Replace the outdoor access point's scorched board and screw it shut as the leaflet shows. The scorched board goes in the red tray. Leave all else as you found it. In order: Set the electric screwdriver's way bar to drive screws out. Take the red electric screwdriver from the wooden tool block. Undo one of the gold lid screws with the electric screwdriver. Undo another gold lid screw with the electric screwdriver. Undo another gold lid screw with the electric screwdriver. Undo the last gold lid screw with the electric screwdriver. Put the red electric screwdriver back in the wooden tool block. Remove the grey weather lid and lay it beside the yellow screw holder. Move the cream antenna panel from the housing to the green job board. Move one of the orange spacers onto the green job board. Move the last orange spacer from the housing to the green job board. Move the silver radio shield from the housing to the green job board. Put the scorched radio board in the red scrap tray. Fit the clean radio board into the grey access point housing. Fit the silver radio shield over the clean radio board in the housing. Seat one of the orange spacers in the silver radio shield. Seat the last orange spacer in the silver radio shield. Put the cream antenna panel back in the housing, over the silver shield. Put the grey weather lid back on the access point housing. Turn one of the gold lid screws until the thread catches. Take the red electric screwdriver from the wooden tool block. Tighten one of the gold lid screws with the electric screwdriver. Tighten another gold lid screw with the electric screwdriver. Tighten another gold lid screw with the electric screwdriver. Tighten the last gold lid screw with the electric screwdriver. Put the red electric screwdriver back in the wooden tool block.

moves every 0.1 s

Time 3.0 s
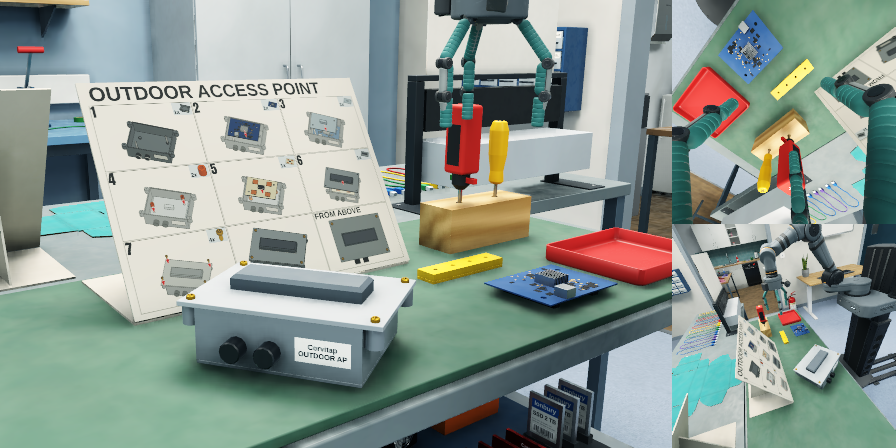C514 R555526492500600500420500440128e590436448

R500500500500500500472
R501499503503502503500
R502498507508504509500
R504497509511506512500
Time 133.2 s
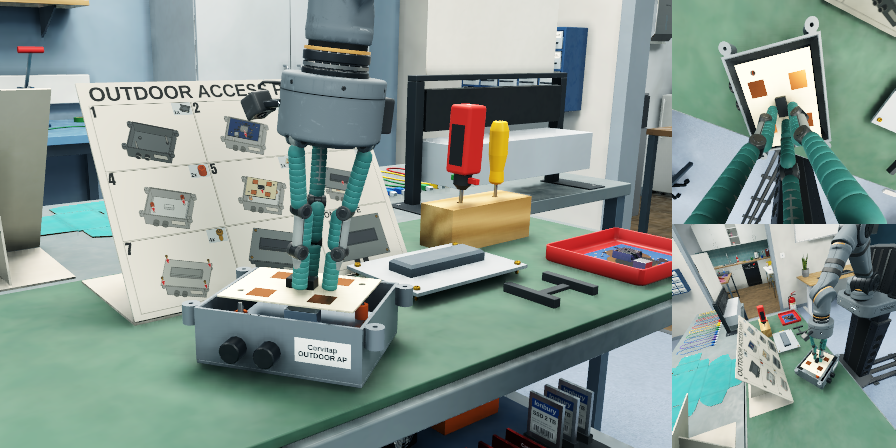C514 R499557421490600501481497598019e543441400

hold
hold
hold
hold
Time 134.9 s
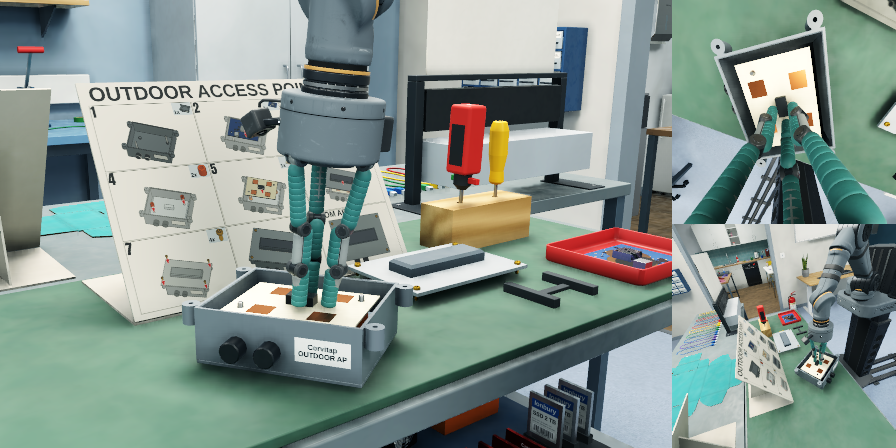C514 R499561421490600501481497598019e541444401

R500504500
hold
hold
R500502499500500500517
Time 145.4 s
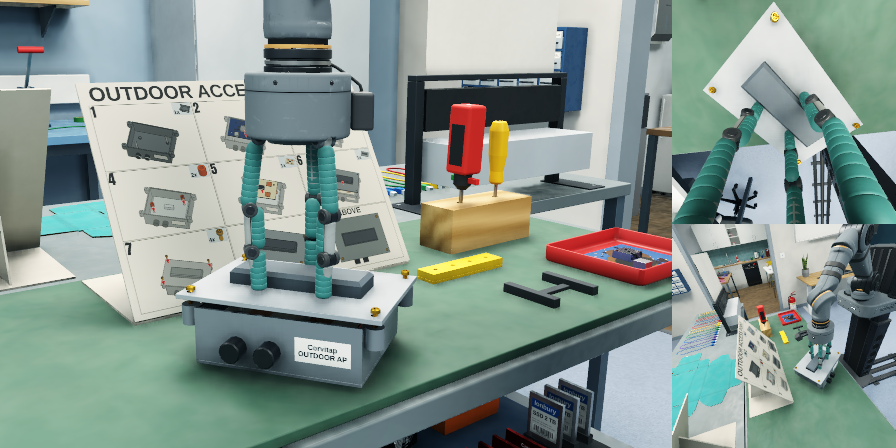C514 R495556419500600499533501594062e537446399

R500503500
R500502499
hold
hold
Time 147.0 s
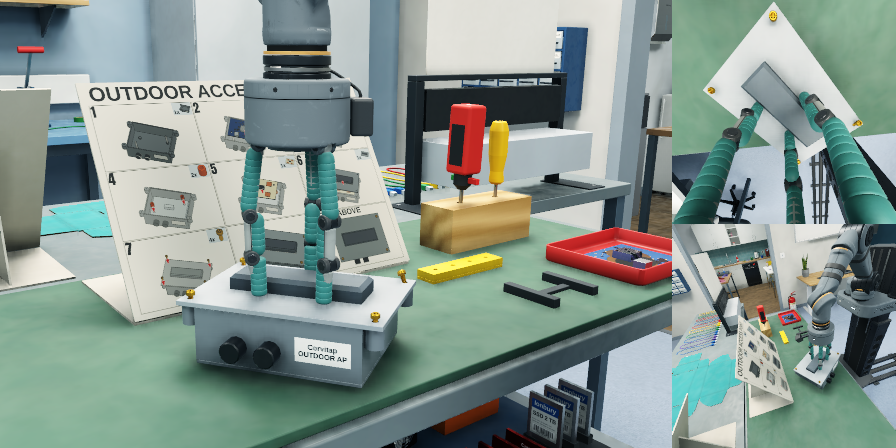C514 R495558419500600500532500595062e537447399

R502499501
R500499502
R499499502
R499500500
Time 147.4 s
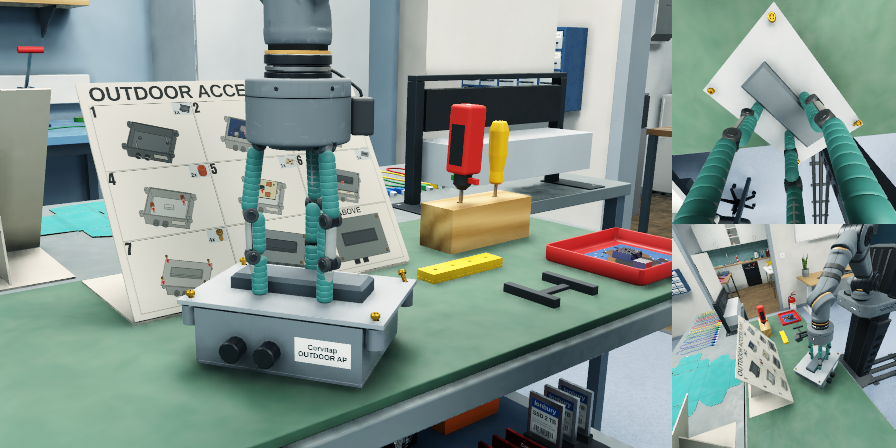C514 R495557420500600499532500595062e536447400

R500500498
hold
hold
R502499500
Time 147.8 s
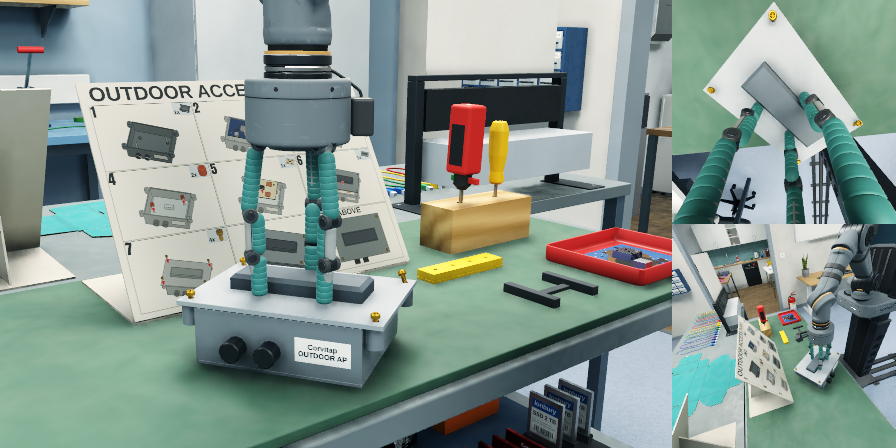C514 R495557419500600500532500595062e536447399

R502499501
R500499501
R499500501
R498500499
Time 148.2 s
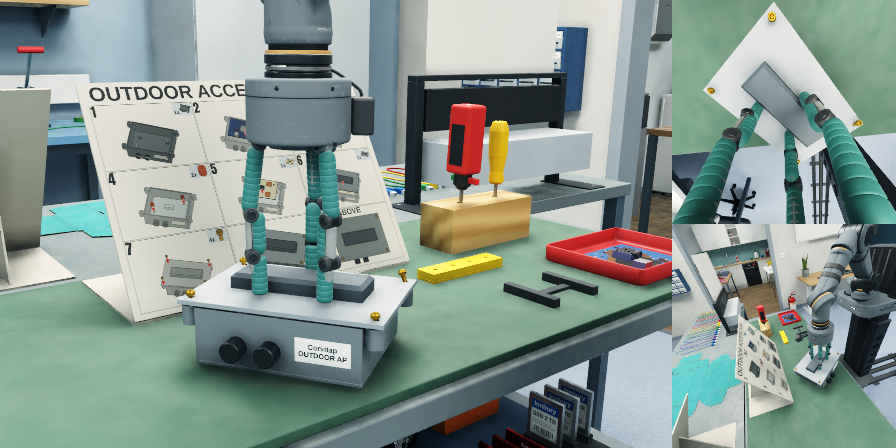C514 R495557420500600499532500595062e536447400

R498499497
R500499497
R502499497
R503499499
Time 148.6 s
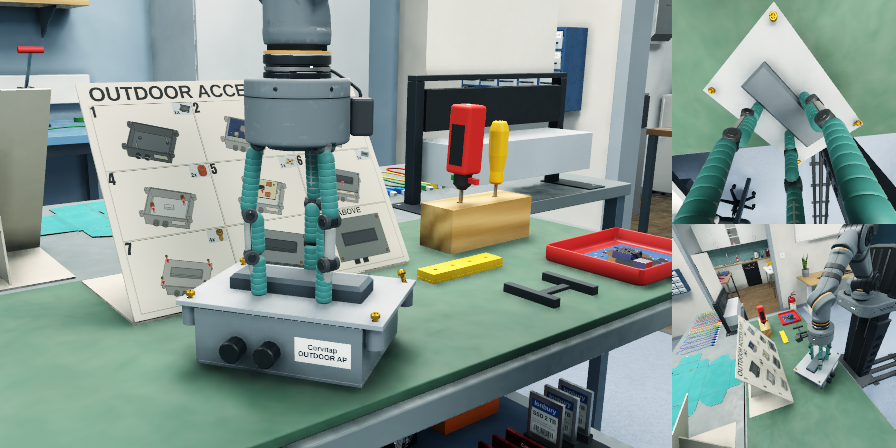C514 R495557419500600500532500595062e537446399

R502499501
R500500502
R499500502
R499499500
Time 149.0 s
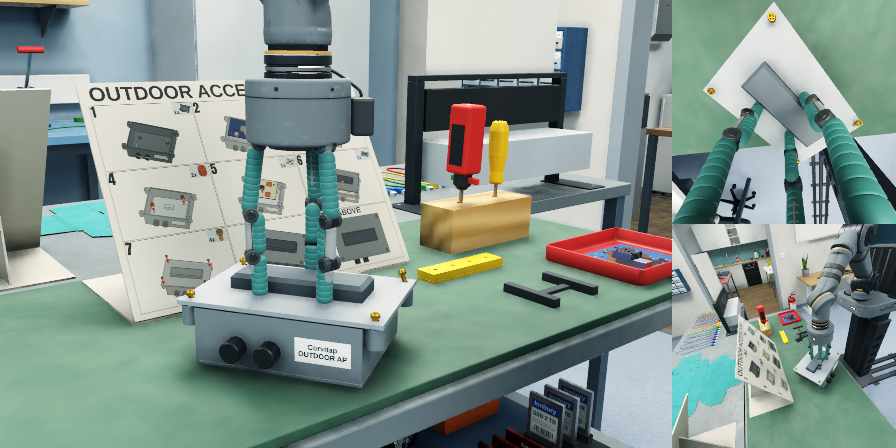C514 R495557420500600500532500595062e536447400

R500499498
hold
hold
hold
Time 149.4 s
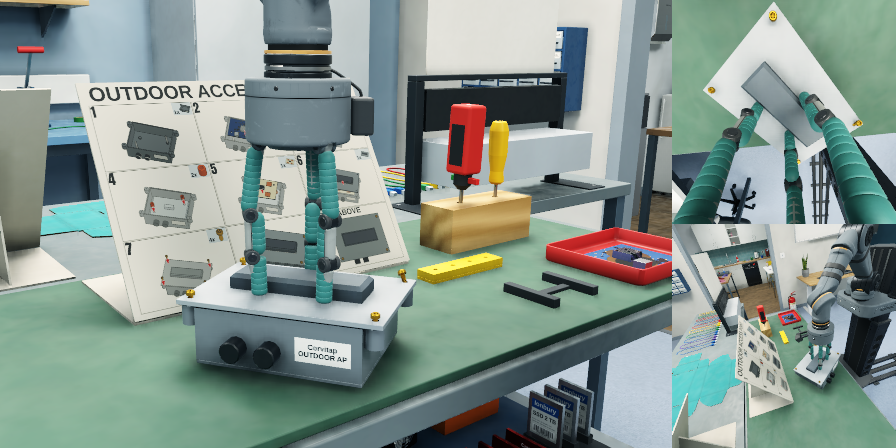C514 R495557419500600500532500595062e537447400

R500500501
hold
R500501501500500500518
hold
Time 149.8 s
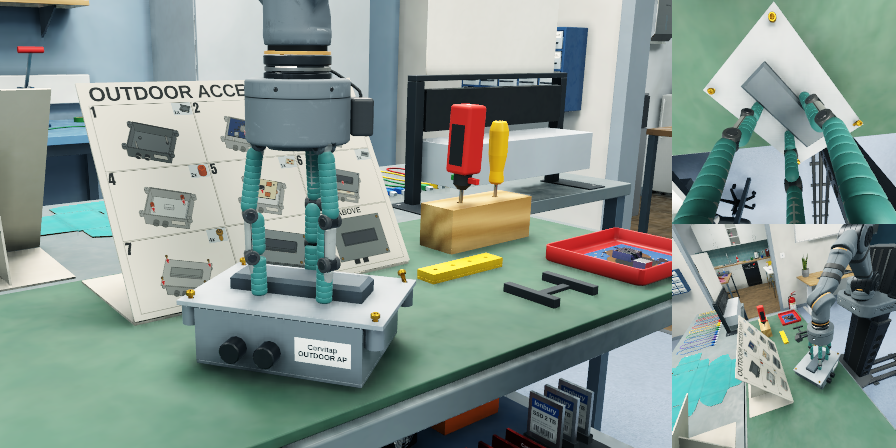C514 R495558420500600500532500595065e536447400

R500501500
hold
hold
hold
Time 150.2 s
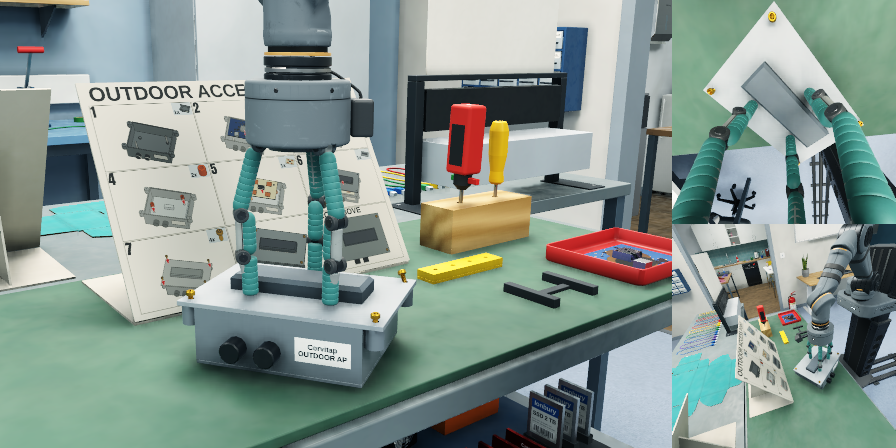C514 R495558420500600500532500595080e536447400

R500498500
R501488500
R503478501500499500500
R510481504500494500500
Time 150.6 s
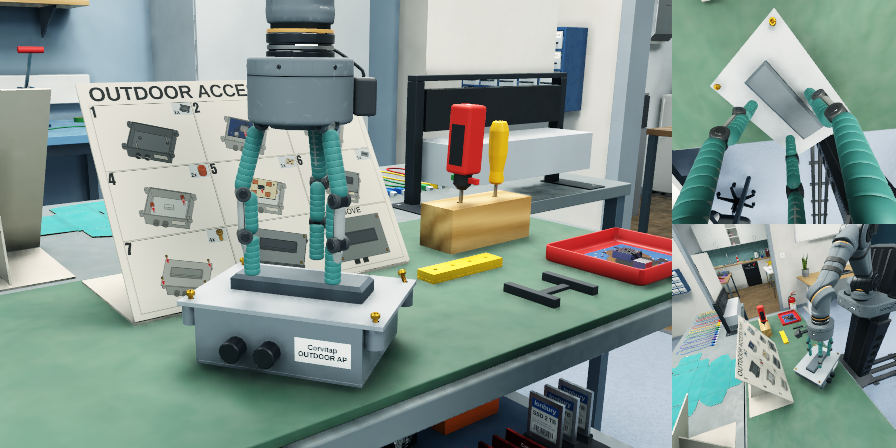C514 R496551420500600500530500595080e539444399

R517490507500488500460
R522498509500484500460
R525501510500482500460
R527501510500482499500
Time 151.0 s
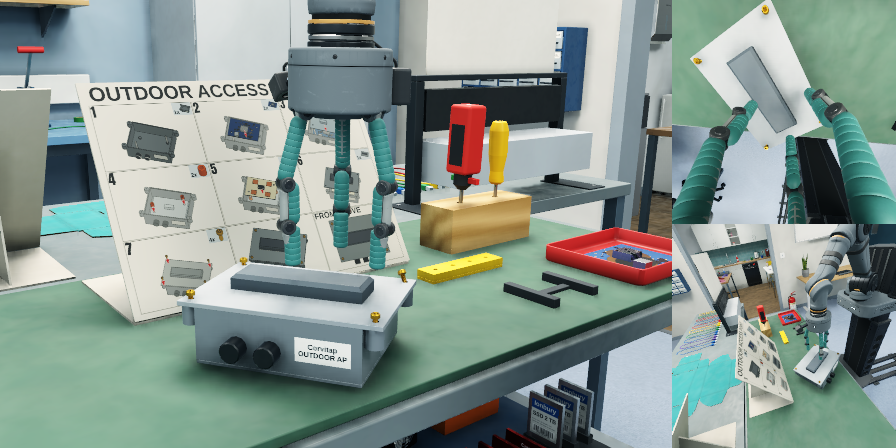C514 R506551424499600500506500600080e545440401

R527501510500482499500
R526502511500482499500
R526502511501482500460
R525502510501483500460
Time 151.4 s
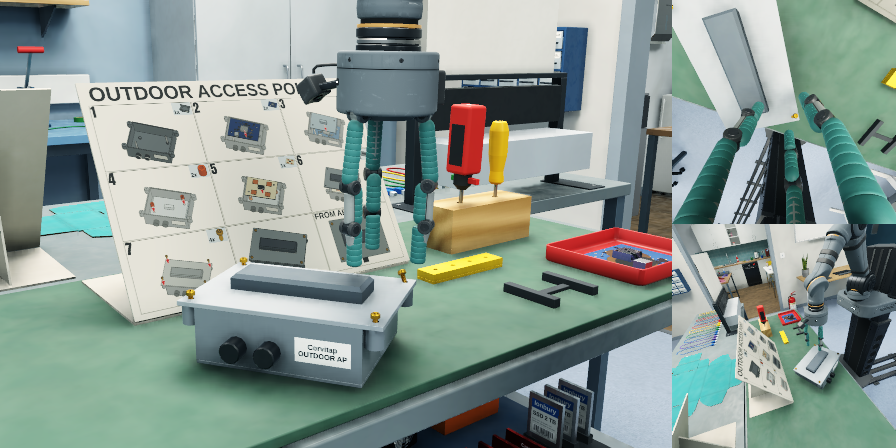C514 R518551428499600500478500597057e552436403

R522501508500486499463
R513501505500492499500
hold
hold
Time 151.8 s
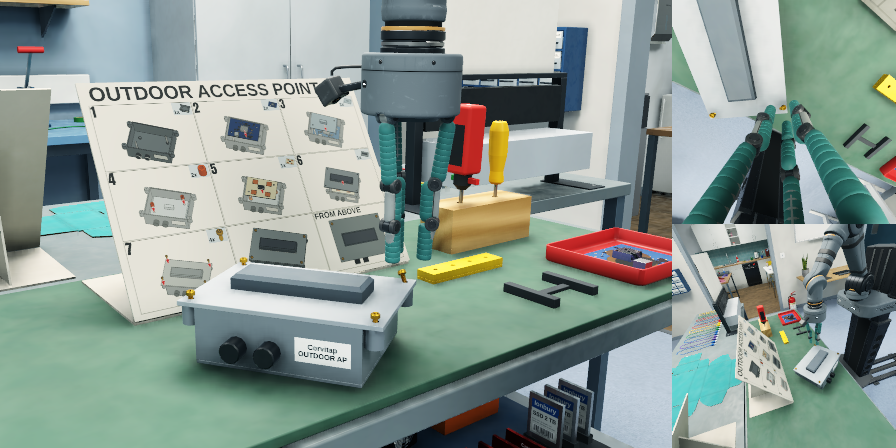C514 R522552430500600500468500595024e555435405

hold
hold
hold
R500503500500496500493
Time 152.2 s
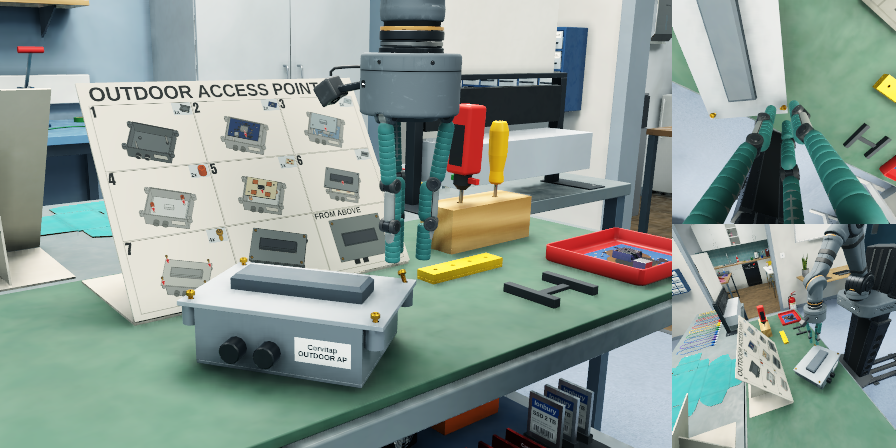C514 R522552430500600500467500594024e555435405

R499507501499493500500
R499508501499495500500
R500508500
R500508499
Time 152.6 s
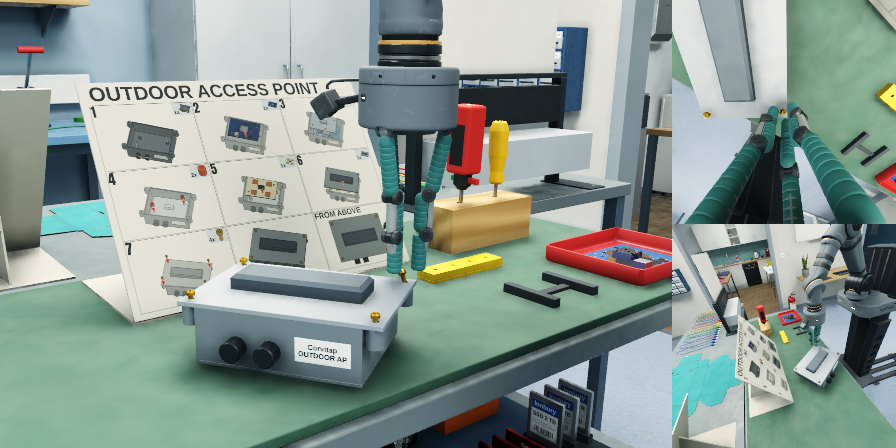C514 R522555430500600499461501592017e553436407

R500507500
R500506500
R500504500
R501502498
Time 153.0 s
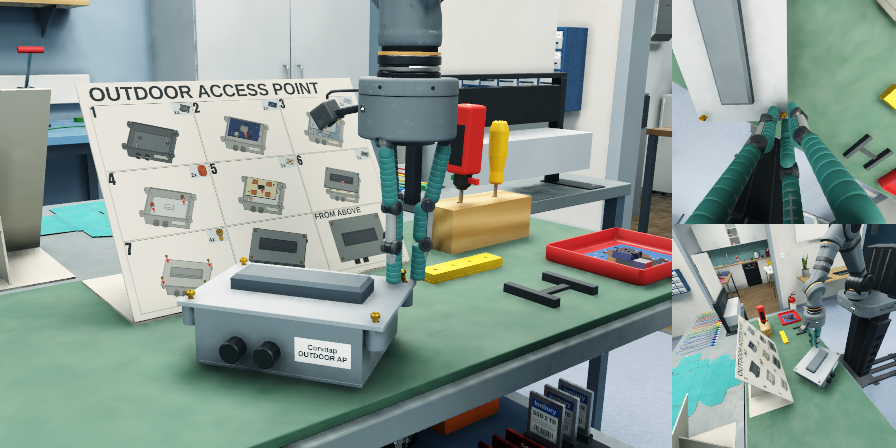C514 R522558430500600499462501592017e551437408

R502501497
R501499497
hold
R501498499
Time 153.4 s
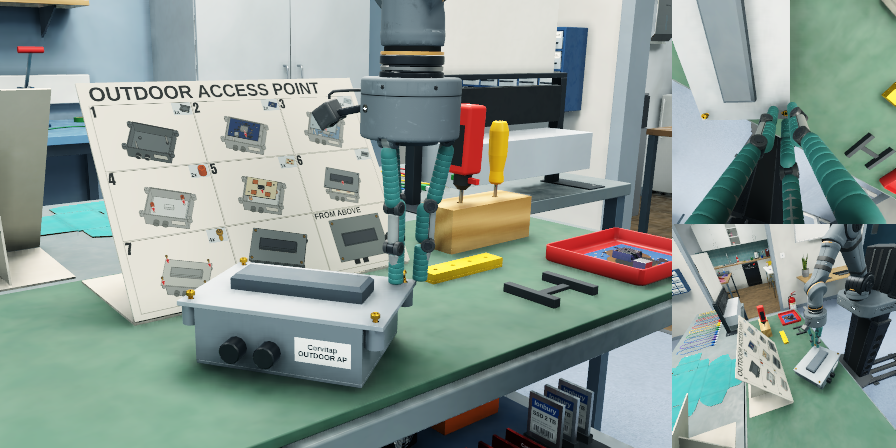C514 R522557429500600499462500592017e552437407

R501498499
R501499498
R501499498500500500496
hold
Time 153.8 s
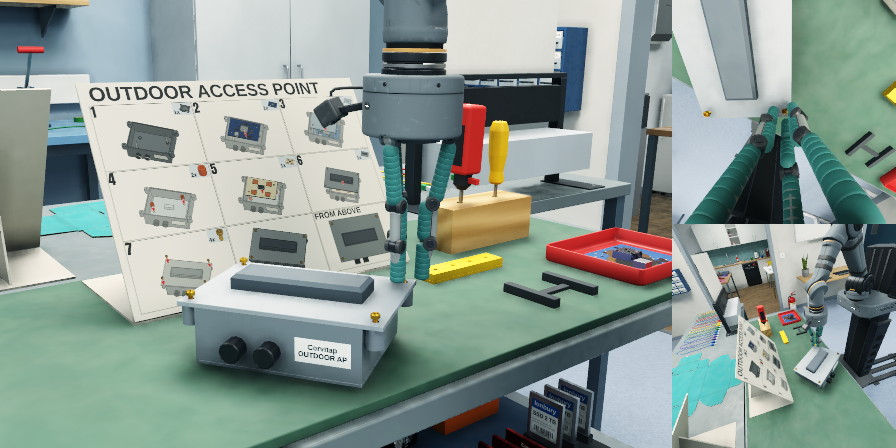C514 R523557428500600500462500592016e552436406

R500500501
R500500501500500500496
hold
R500500500
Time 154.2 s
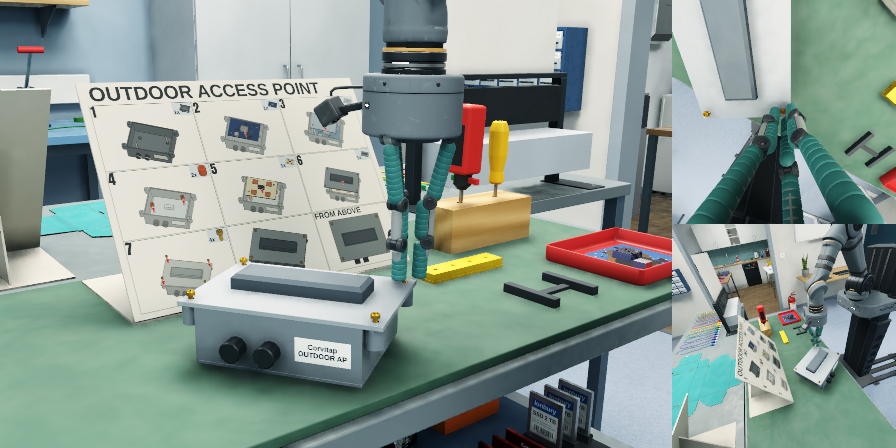C514 R523557428500600500462500592012e552436407

hold
R500500500500500499507
hold
hold
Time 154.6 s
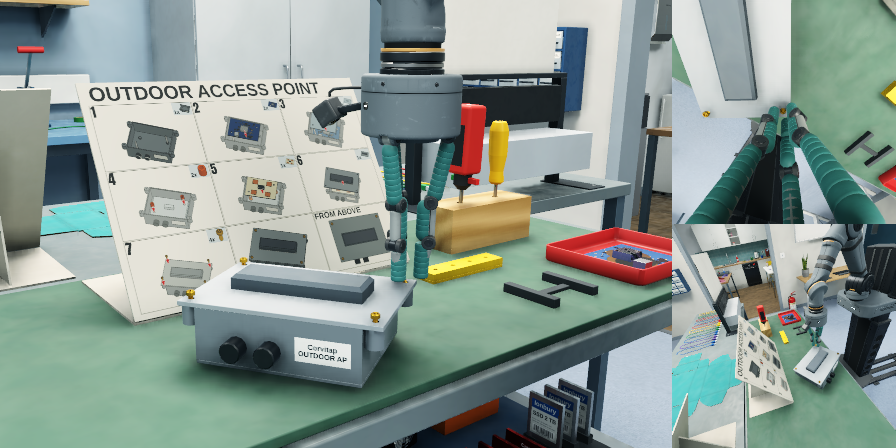C514 R523557428501600500461501592018e552436407

hold
hold
hold
R500493500500500500513
R500486500
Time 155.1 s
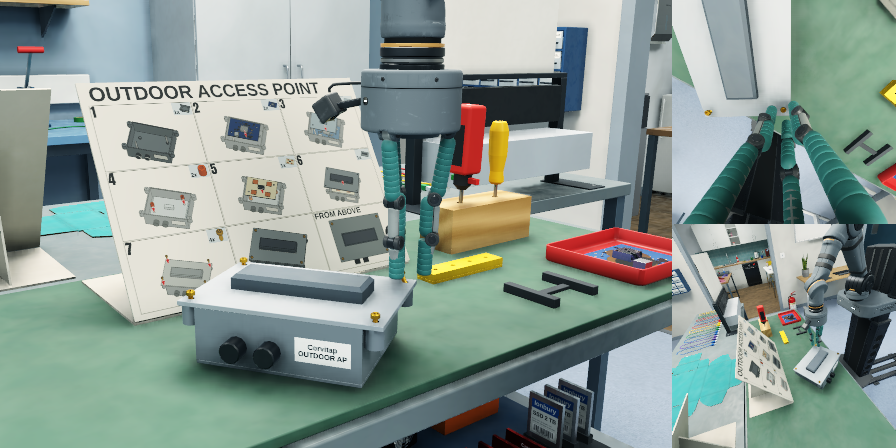C514 R523555428501600500462501592026e553436406

R500485500
R500488500
R500493500
R500498500500500500500
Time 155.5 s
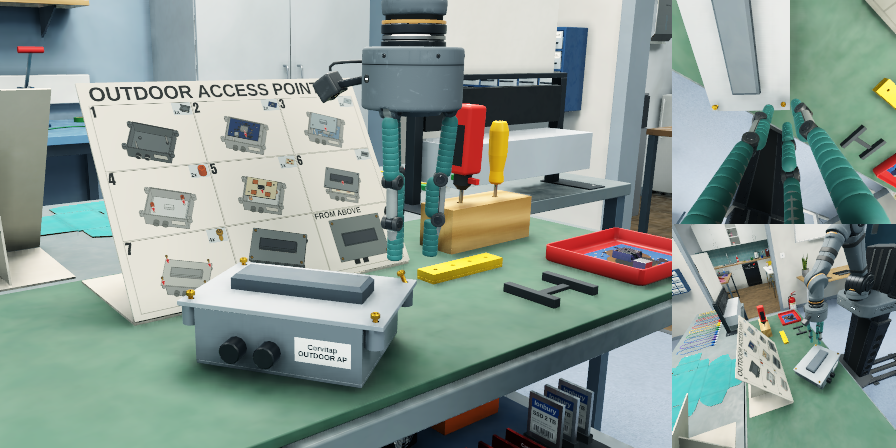C514 R523550429500600500461500592032e556434404

hold
hold
R498505500500500500485
R496510500
R496511500
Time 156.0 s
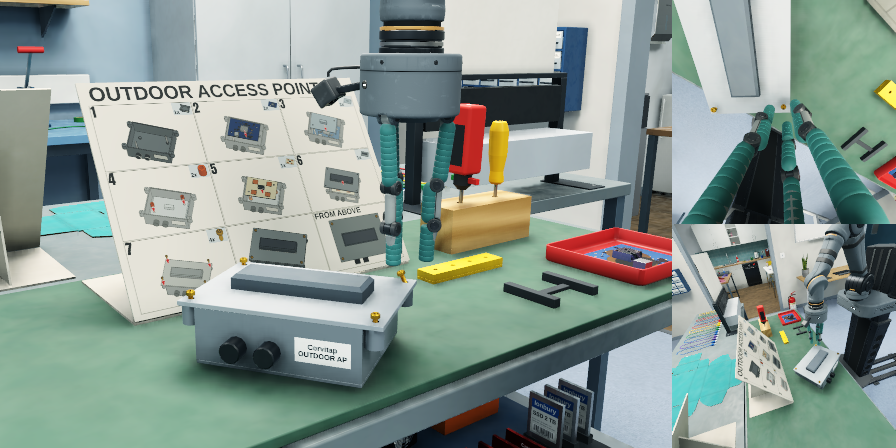C514 R522552428500600500462500592026e554435405

R498510500
R500509500
R500507501
R500505500
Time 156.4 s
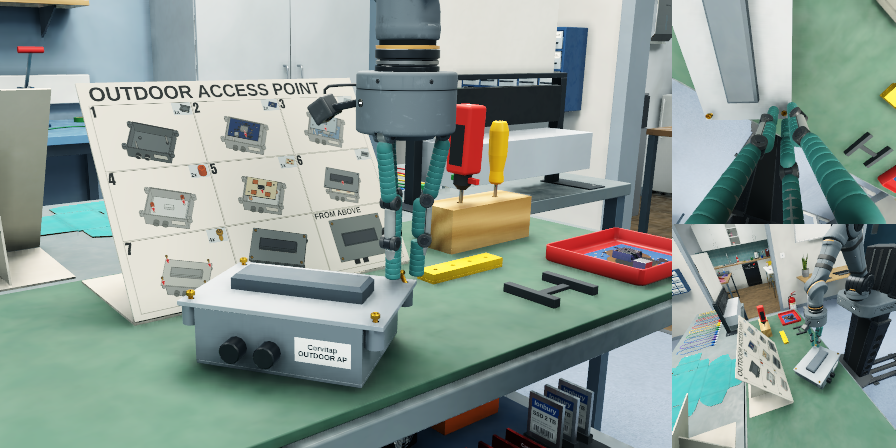C514 R522556429500600500461500592017e552437406

R500504500
hold
hold
R500500500500500500494
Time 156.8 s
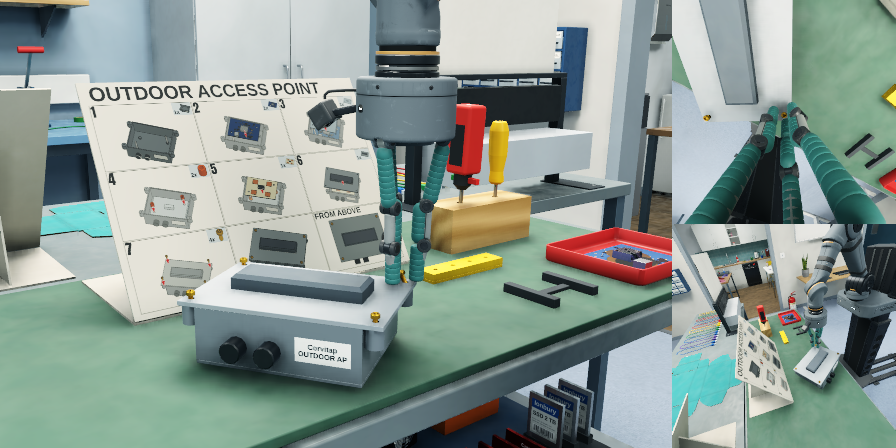C514 R522557429500600500461500592017e551437407

hold
hold
hold
hold
R501500500
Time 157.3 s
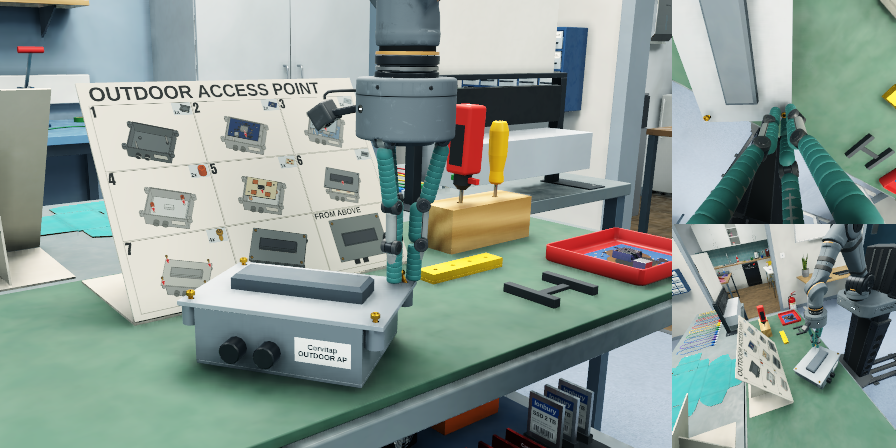C514 R522557429500600500461500592011e551437407

R502499499
R503499499
R503499499
R503499499
